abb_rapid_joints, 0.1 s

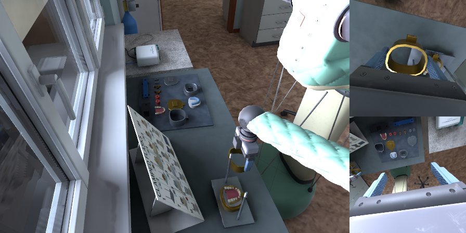R joints 100 60 -68 114 108 -115 59, 633 -333 610, 0 0 -100, 0 -100 0, 110. L joints 65 73 -93 137 65 -77 65, 475 315 115, 0 -1 -100, 3 100 -1, 92. Torso joints 765. Camera 792 831 882, -9 -72 -69, -99 17 -4
T_ROB_R: MoveAbsJ [99.6,60.5,-67.7,114.1,108.0,-115.2,58.7], vmax, fine, tool0;
T_ROB_R: g_MoveTo 110.0;
T_ROB_L: MoveAbsJ [65.2,72.8,-93.2,136.9,64.7,-77.0,65.5], vmax, fine, tool0;
T_ROB_L: g_MoveTo 92.3;
Set_torso [764.6];

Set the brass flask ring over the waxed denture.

T_ROB_R: MoveAbsJ [99.7,60.4,-67.7,114.0,108.0,-115.3,58.6], vmax, fine, tool0;
T_ROB_L: MoveAbsJ [65.6,80.2,-93.7,137.1,65.9,-74.3,58.9], vmax, fine, tool0;
T_ROB_L: g_MoveTo 82.3;
Set_torso [763.4];
